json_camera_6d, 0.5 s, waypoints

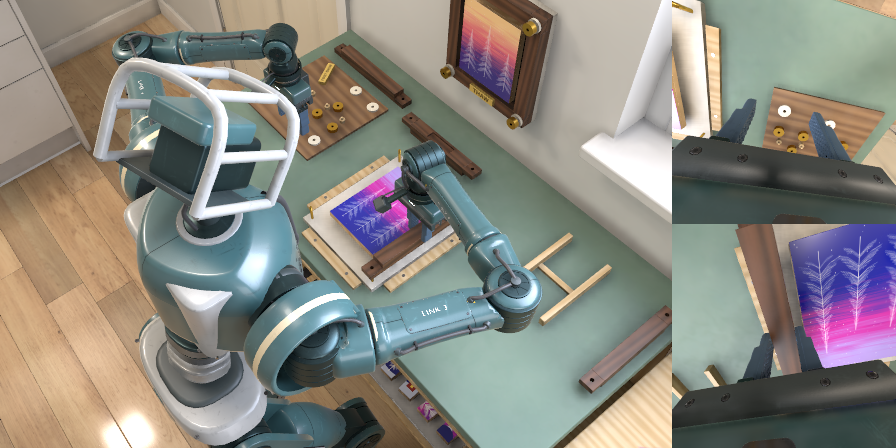R 168 11 1442, 6 58 81, -60 -63 49, 29. L -93 -229 1579, 7 59 80, -61 -61 51, 70. Base. Camera 1261, -7 -59 -81
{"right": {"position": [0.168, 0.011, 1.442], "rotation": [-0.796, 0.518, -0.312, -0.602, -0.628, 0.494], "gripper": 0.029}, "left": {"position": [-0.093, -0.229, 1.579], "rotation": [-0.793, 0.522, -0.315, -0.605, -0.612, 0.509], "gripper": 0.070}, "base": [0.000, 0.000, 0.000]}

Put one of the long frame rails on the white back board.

{"right": {"position": [0.169, 0.017, 1.448], "rotation": [-0.792, 0.523, -0.316, -0.608, -0.624, 0.491], "gripper": 0.020}, "left": {"position": [-0.093, -0.230, 1.579], "rotation": [-0.793, 0.522, -0.315, -0.605, -0.612, 0.509], "gripper": 0.070}, "base": [0.000, 0.000, 0.000]}
